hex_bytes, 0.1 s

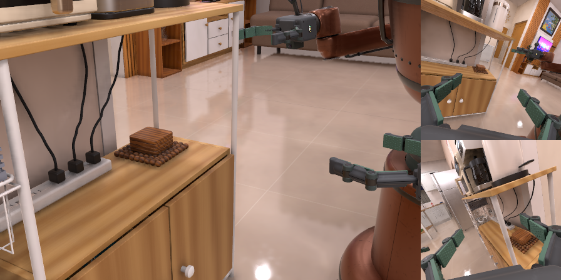R 100 169 1092, -81 8 -58, -57 6 82, 138. L 249 293 677, -61 8 79, 79 -3 61, 138. Camera 461, 0 37 93, 100 0 0

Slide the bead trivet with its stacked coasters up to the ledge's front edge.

7CE8038047FD8167F00007CA7FC802800800800000
